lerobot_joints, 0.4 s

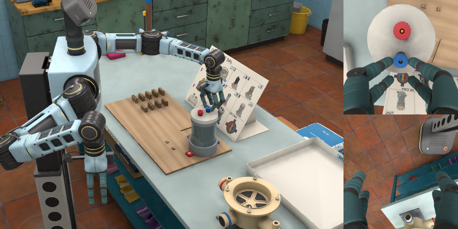R joints 109 147 -81 137 -87 115 79, 132 -491 318, 0 0 -100, 0 100 0, 112, tips 19 -66 131, 19 66 131, -19 66 131, -19 -66 131. L joints 85 14 -86 55 -96 89 165, 591 95 227, 0 0 -100, -55 83 0, 24, tips 18 20 131, 19 -20 131, -19 -20 131, -19 20 131. Torso joints 827. Base. Camera 248 -1570 1248, 8 84 -53, 100 -10 0
{"right_j1.pos": 108.7, "right_j2.pos": 147.0, "right_j3.pos": -80.7, "right_j4.pos": 136.5, "right_j5.pos": -86.7, "right_j6.pos": 114.8, "right_j7.pos": 78.9, "right_grip.pos": 100, "right_thumb_x.pos": 18.6, "right_thumb_y.pos": -65.9, "right_thumb_z.pos": 131.1, "right_index_x.pos": 18.6, "right_index_y.pos": 65.7, "right_index_z.pos": 131.2, "right_middle_x.pos": -18.6, "right_middle_y.pos": 65.7, "right_middle_z.pos": 131.2, "right_ring_x.pos": -18.6, "right_ring_y.pos": -65.8, "right_ring_z.pos": 131.2, "left_j1.pos": 84.9, "left_j2.pos": 14.2, "left_j3.pos": -85.7, "left_j4.pos": 55.4, "left_j5.pos": -95.6, "left_j6.pos": 89.5, "left_j7.pos": 164.5, "left_grip.pos": 22, "left_thumb_x.pos": 18.2, "left_thumb_y.pos": 19.9, "left_thumb_z.pos": 131.1, "left_index_x.pos": 18.6, "left_index_y.pos": -20.4, "left_index_z.pos": 130.9, "left_middle_x.pos": -18.6, "left_middle_y.pos": -19.9, "left_middle_z.pos": 130.9, "left_ring_x.pos": -18.6, "left_ring_y.pos": 20.5, "left_ring_z.pos": 130.7, "t1.pos": 826.6, "forward.pos": 0.0, "left.pos": 0.0, "turn_left.pos": 0.0}

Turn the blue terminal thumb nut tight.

{"right_j1.pos": 108.7, "right_j2.pos": 147.0, "right_j3.pos": -80.7, "right_j4.pos": 136.5, "right_j5.pos": -86.7, "right_j6.pos": 114.8, "right_j7.pos": 79.0, "right_grip.pos": 100, "right_thumb_x.pos": 18.6, "right_thumb_y.pos": -65.8, "right_thumb_z.pos": 131.2, "right_index_x.pos": 18.6, "right_index_y.pos": 65.7, "right_index_z.pos": 131.2, "right_middle_x.pos": -18.6, "right_middle_y.pos": 65.7, "right_middle_z.pos": 131.2, "right_ring_x.pos": -18.6, "right_ring_y.pos": -65.7, "right_ring_z.pos": 131.2, "left_j1.pos": 84.9, "left_j2.pos": 14.1, "left_j3.pos": -85.7, "left_j4.pos": 55.3, "left_j5.pos": -95.6, "left_j6.pos": 89.5, "left_j7.pos": 164.4, "left_grip.pos": 18, "left_thumb_x.pos": 18.2, "left_thumb_y.pos": 17.0, "left_thumb_z.pos": 130.5, "left_index_x.pos": 18.6, "left_index_y.pos": -17.2, "left_index_z.pos": 130.3, "left_middle_x.pos": -18.6, "left_middle_y.pos": -15.0, "left_middle_z.pos": 131.4, "left_ring_x.pos": -18.6, "left_ring_y.pos": 14.6, "left_ring_z.pos": 130.5, "t1.pos": 826.5, "forward.pos": -0.1, "left.pos": 0.2, "turn_left.pos": 0.0}
